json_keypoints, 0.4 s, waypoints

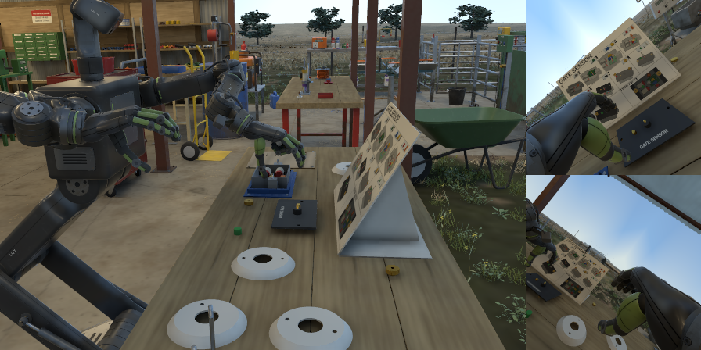R 330 -401 245, 67 19 -72, 69 18 70, 70, tips 15 5 125, 21 89 126, 4 89 125, -12 90 122, -27 91 108. L 538 -79 119, 32 -5 -94, -94 7 -33, 84, tips 15 3 124, 24 -96 125, 6 -97 125, -10 -40 66, -22 -39 59. Base. Camera 635 -1264 460, -12 95 -29, 99 12 -3
{"right": {"points": [249.3, -423.6, 330.4, 299.1, -409.2, 213.3, 361.0, -392.7, 275.9], "thumb": [15.1, 4.6, 124.6], "index": [21.0, 89.1, 125.7], "middle": [4.0, 89.1, 125.4], "ring": [-12.4, 90.1, 121.7], "little": [-27.4, 91.3, 108.1]}, "left": {"points": [498.9, -73.2, 232.0, 488.6, -75.7, 101.6, 586.8, -83.2, 135.6], "thumb": [15.2, 2.9, 124.4], "index": [24.0, -96.1, 125.1], "middle": [6.4, -96.5, 125.1], "ring": [-9.7, -40.2, 65.9], "little": [-21.6, -39.3, 59.4]}, "base": [0.0, 0.0, 0.000]}

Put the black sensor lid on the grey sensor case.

{"right": {"points": [249.4, -423.9, 330.3, 299.4, -409.5, 213.3, 361.0, -393.0, 275.7], "thumb": [15.2, 4.8, 124.1], "index": [21.0, 89.4, 125.6], "middle": [4.0, 88.9, 125.4], "ring": [-12.5, 89.9, 121.7], "little": [-27.5, 91.8, 108.2]}, "left": {"points": [543.7, -125.6, 186.8, 508.3, -127.3, 61.0, 611.2, -127.2, 74.9], "thumb": [15.2, 2.8, 124.4], "middle": [6.4, -96.8, 125.0], "ring": [-9.7, -40.2, 65.6], "little": [-21.5, -39.3, 59.5]}, "base": [0.0, 0.1, 0.000]}
